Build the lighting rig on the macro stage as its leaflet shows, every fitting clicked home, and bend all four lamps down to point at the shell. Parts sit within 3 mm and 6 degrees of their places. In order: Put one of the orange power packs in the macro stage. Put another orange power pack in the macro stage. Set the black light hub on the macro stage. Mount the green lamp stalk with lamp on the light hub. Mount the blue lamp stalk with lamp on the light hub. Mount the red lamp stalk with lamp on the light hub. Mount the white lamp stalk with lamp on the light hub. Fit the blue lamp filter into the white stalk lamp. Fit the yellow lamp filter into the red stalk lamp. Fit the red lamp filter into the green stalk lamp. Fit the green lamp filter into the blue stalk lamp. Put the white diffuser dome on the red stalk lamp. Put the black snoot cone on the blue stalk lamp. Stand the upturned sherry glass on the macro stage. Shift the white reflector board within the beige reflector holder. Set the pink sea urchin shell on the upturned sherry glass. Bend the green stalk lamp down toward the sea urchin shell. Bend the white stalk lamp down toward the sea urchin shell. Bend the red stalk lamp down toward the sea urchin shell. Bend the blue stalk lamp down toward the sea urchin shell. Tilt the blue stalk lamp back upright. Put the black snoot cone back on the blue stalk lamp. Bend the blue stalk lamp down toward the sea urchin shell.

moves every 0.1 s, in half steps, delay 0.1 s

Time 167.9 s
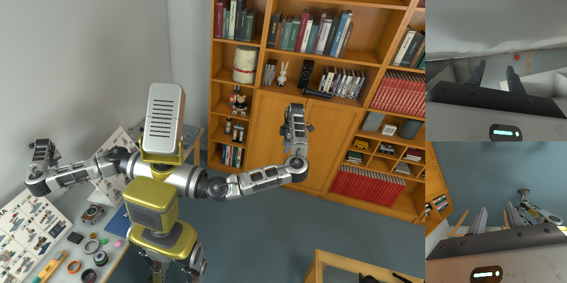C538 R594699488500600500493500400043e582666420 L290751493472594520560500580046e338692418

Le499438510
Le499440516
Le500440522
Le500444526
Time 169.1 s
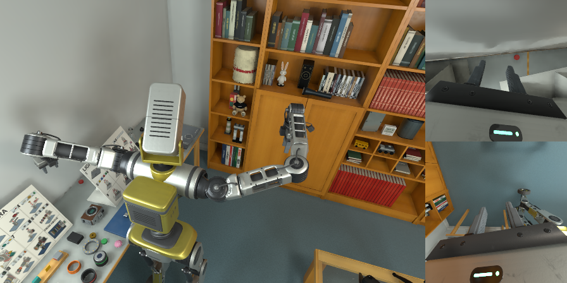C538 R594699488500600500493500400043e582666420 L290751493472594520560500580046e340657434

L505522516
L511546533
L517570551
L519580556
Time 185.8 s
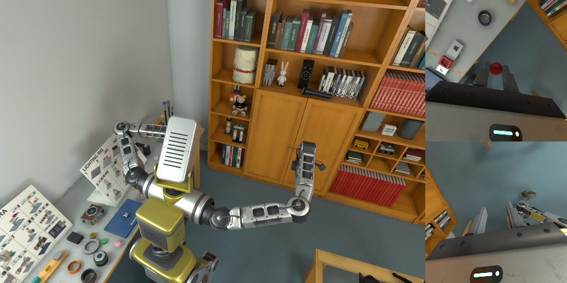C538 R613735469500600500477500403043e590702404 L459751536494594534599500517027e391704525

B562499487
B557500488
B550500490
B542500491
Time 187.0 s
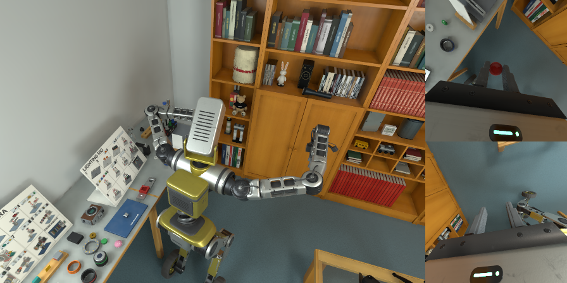C538 R638735503500600501473501404043e613702439 L487751575495594535599500514027e418704567

B547502550
B554503559
B560504566
R498500502 L498502500 B564504571
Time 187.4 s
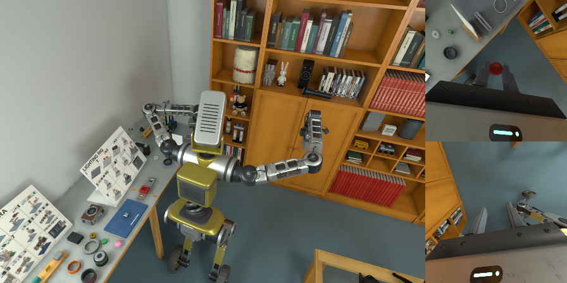C538 R639735542500600501487501401043e624702475 L479751591490594533596500528027e412704573

B567504574
B569505576
L500500500500498500500 B569505577
B568505576
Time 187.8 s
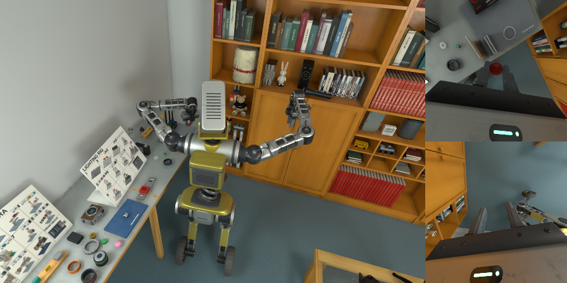C538 R630735599500600500509500400043e629702530 L463751612483594530588500548027e401704580

B565504573
B561504568
B555504561
B549503554
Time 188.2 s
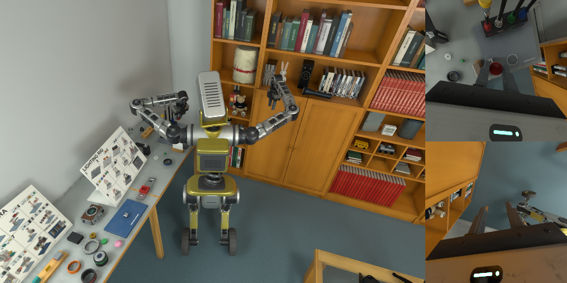C538 R608735652500600500531500405043e623702585 L442751629477594526575500567027e390704584

R501498498 B541502545
B532501536
B522500525
R502498496 L501498498 B512500514
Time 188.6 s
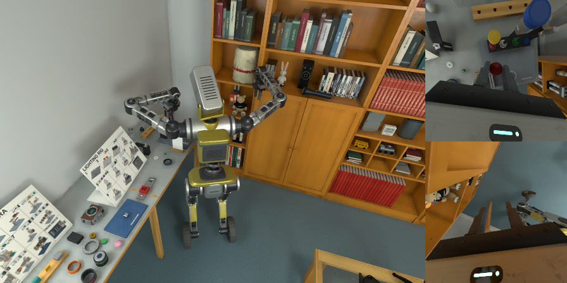C538 R588735684500600500544500410043e613702619 L427751637474594522565500576027e382704585

R504500495 L503498499500502500500
hold
hold
hold
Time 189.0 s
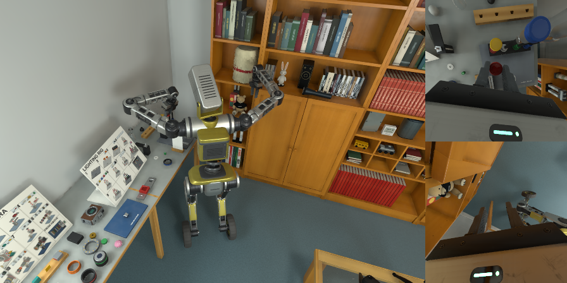C538 R585735688500600500546500411043e611702624 L425751638473594522563500577027e380704585

hold
L502472510500504500500
L505444522500510500500
L506418532500514500500
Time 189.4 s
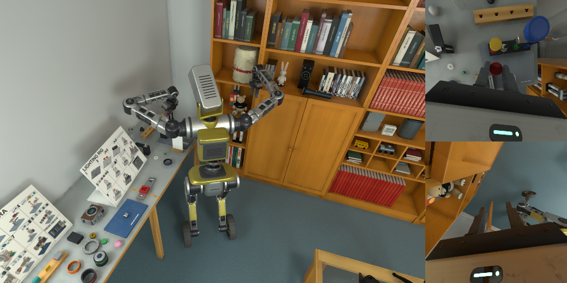C538 R585735688500600500546500411043e611702624 L425749639474594522564500577027e381703585

L506406537498518499500
L507398541498518499500e526456515
L505404545500520500500e530446511
L498434564502526501500e529460514
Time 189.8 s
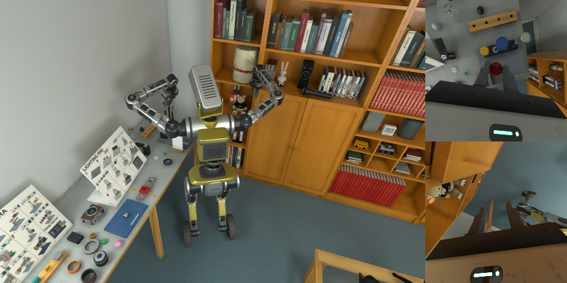C538 R585735688500600500546500411043e611702624 L427730647477594524573500568027e385696589

L487472581502530501500
L476518589502530501500
L474548581502528501500
L481562553502518501500
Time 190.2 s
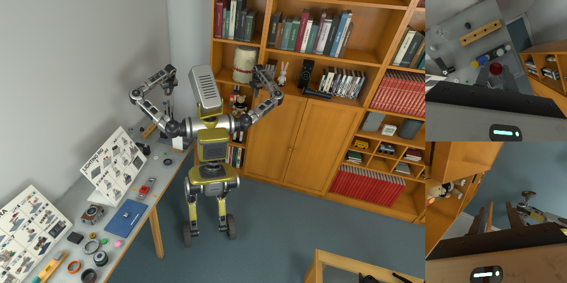C538 R585735688500600500546500411043e611702624 L425723662482594528585500552027e390692593

L491556527502508501500
L497534510
L499514502
hold
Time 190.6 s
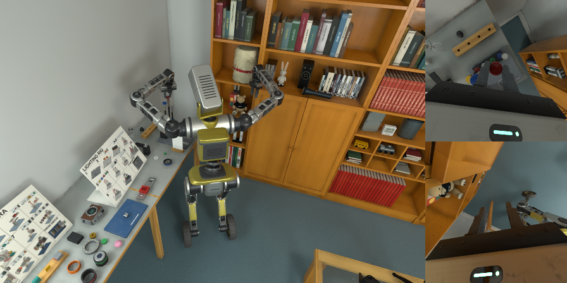C538 R585735688500600500546500411043e611702624 L422733670485594530590500545027e389697596

hold
L504506497
L504512496
L503514495
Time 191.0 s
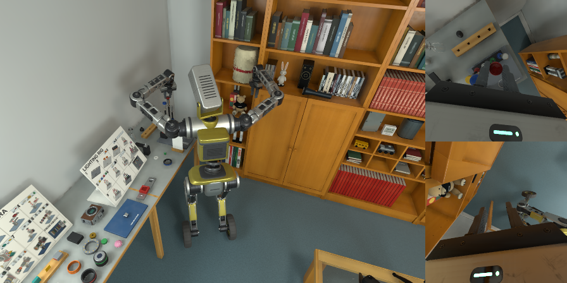C538 R585735688500600500546500411043e611702624 L422734669485594530589500545027e389698596

L501514498
L500514500
L500516500
L500516500498502499500
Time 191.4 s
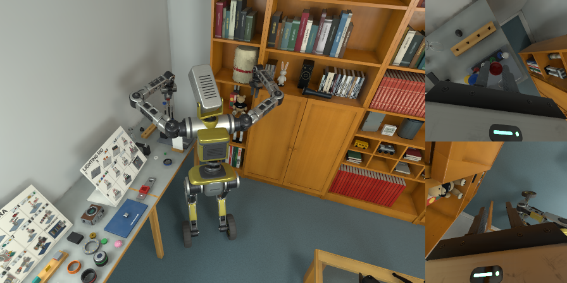C538 R585735688500600500546500411043e611702624 L423736669484594531589500545027e388699596

hold
hold
L500496500
L500484500
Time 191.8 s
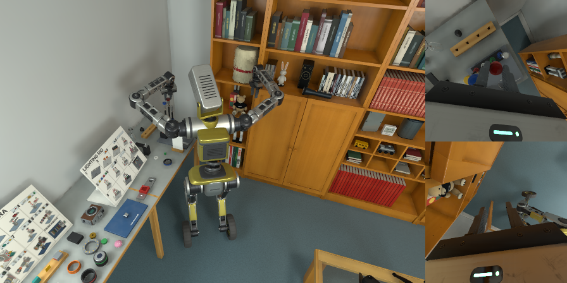C538 R585735688500600500546500411043e611702624 L423737669485594531590500544027e388699595

L499480502
L500488500
L500496500
hold
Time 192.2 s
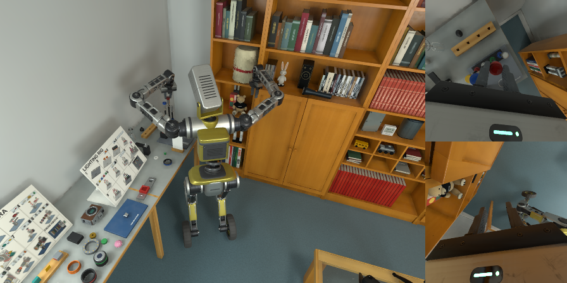C538 R585735688500600500546500411043e611703624 L422734669485594531590500544027e388698596

hold
L499508502
L498516504
L499518502
L500516500
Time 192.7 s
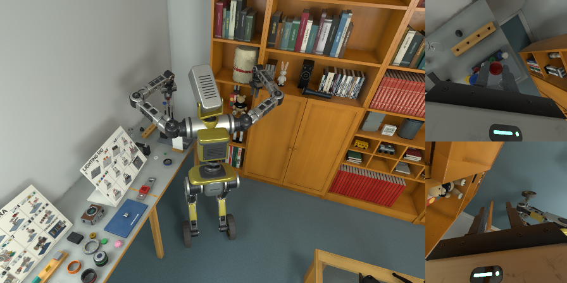C538 R585735688500600500546500411043e611702624 L422735669485594530590500544027e388699596

L500514500
hold
hold
L499510502e499496497
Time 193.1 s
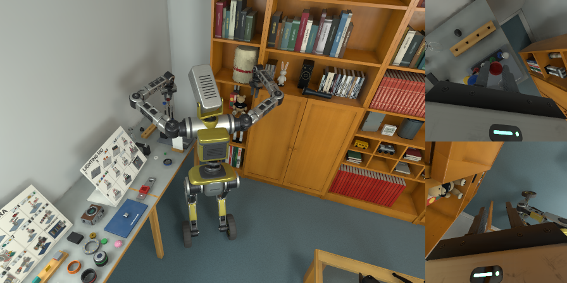C538 R585735688500600500546500411043e611702624 L422737669485594531590500544027e388699596

L499516502
L499520502
L497522501
L497524501
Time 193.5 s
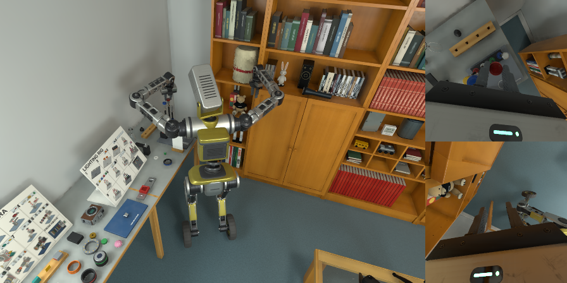C538 R585735688500600500546501411043e611702624 L423738669485594531590500544027e388699595

hold
hold
L497510501
L497498501
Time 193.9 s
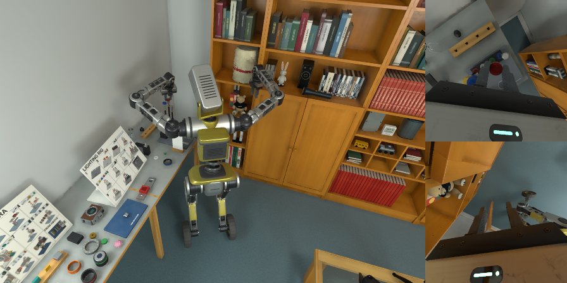C538 R585735688500600500546501411043e611702624 L423738669485593532590499544027e388699595

L499496502
hold
hold
hold
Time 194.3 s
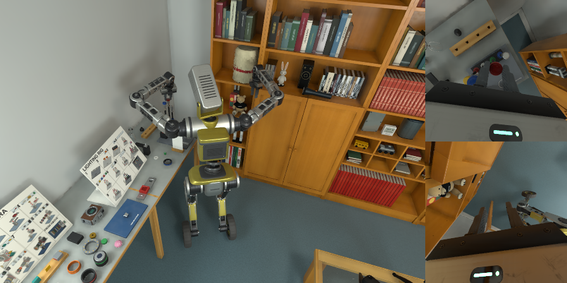C538 R585735688500600500546500411043e611702624 L422738669485594530590500544027e388699596

L500496500502500501515
hold
hold
hold
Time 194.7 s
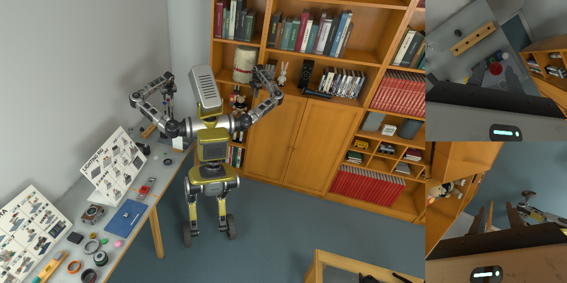C538 R585735688500600500546500411043e611702624 L422737669485594531590500544042e388699596

R497500496500498500500 L498498499500498500500
R483500480500488500500 L492480498500496500500
R465500463500476500500 L480464495498488499500
R448500443500462500500 L453474488498470499500
R441500429500454500500 L422496482498452499500
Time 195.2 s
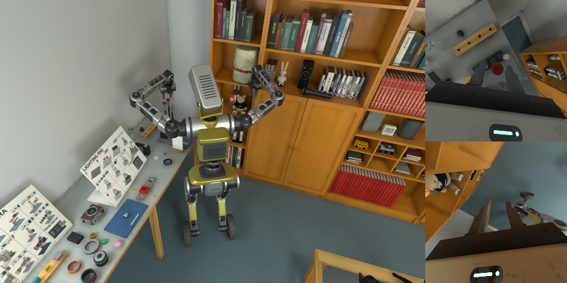C538 R581735684500600500554500416043e612703623 L420733669484594530588500548042e388697595

R441498420500450500500 L406510478500444500500
R447500418498450499500 L407512476500442500500
R459500429497456501500 L421508479501450503500
R471500446499468502500 L440506486501464503500
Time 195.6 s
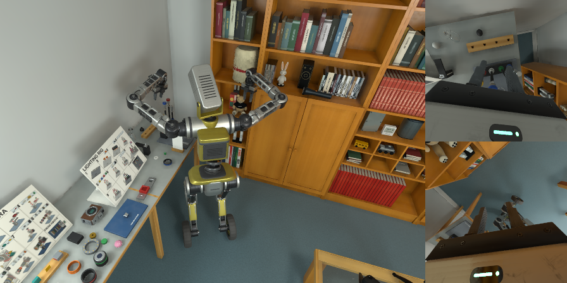C538 R569735668500600501580500440043e616705618 L402734665475594521563500577042e385699590

R486500471499482502500 L468504493502480501500
hold
hold
L500500500
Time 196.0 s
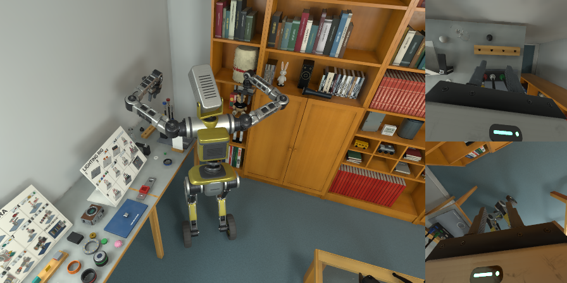C538 R565735661500600501588501453043e617706617 L394734663471594517549499587042e383700588

hold
B499500504
B499500513
B500500523
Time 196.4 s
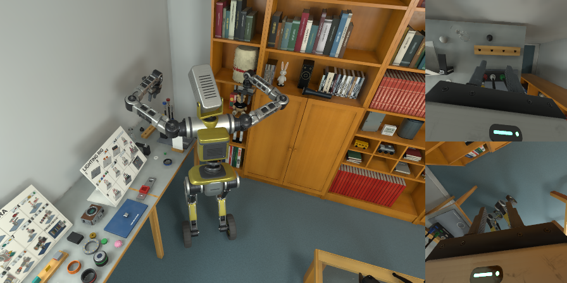C538 R565735661500600500588501453043e617706617 L394735662470594517549500587042e383700588

L498500499 B500500532
R497500501 B500500541
B500500550
L498500499 B500500557
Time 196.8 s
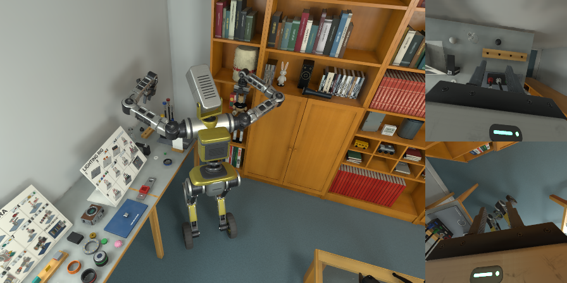C538 R555735666499600500592501461043e611706627 L385734652469594514541500591042e381700577

R499500502 B499500563
L500500497 B499500569
B499500574
B500500578
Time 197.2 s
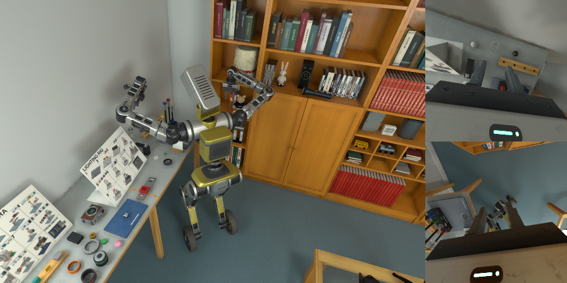C538 R534735673500600500598500479043e595706646 L369734627467594508523499597042e379700553

B500500581
B500500582
B499500582
B499500582
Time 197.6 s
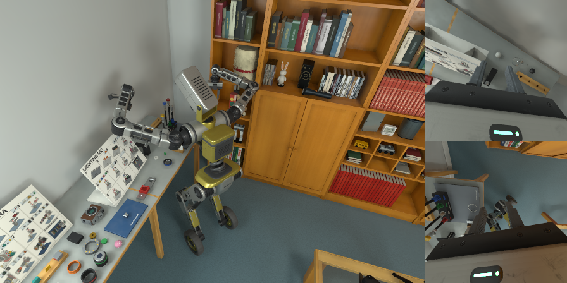C538 R505735677500600500600500503043e571706665 L356734593466594500499499600042e383700523

B499500581
B500500578
B500500573
B499500568
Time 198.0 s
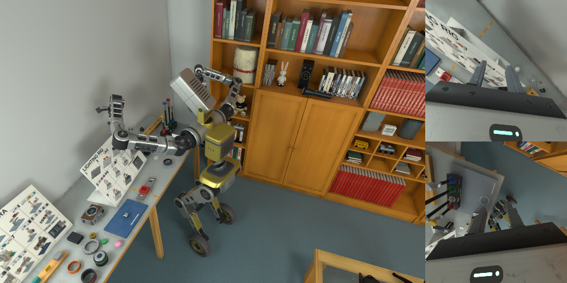C538 R476735674500600500596500526043e543706678 L351734557467594492476499597042e394700495

B499500562
L500500500 B500500555
B500500548
B500500540
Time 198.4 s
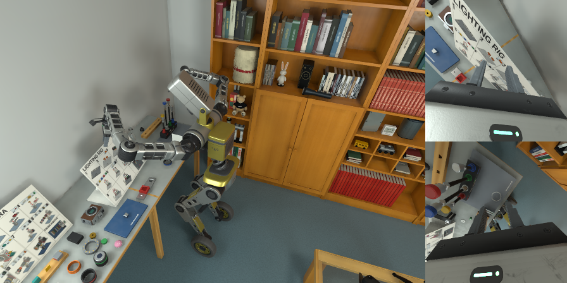C538 R454735666500600500590500544043e520706683 L354734528469594486458499591042e407700476

R502500500 B500500531
L500500502 B500500521
B500500512
R502500502 L500498504
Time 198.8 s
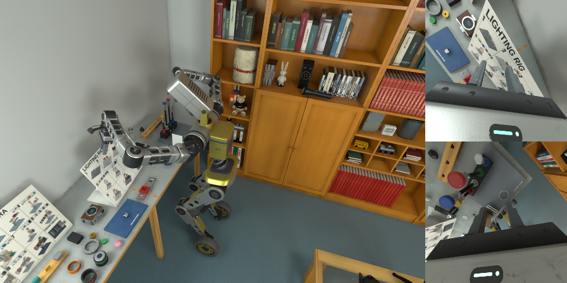C538 R444735661500600500585500553043e507706684 L357735513470594483449499586042e416700467

hold
hold
hold
hold
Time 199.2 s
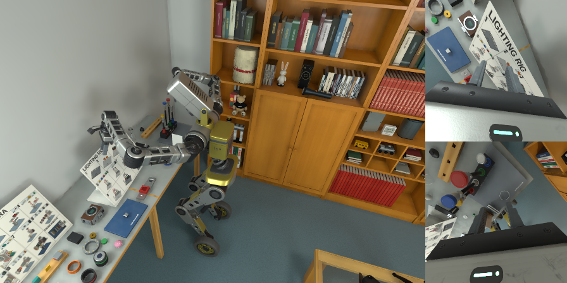C538 R443735661500600500585501553043e507706684 L357734513470594483449500586042e416700467

L497498476506484500504
L491496450512466501500
L486494429518454501500
L485492419520446501500
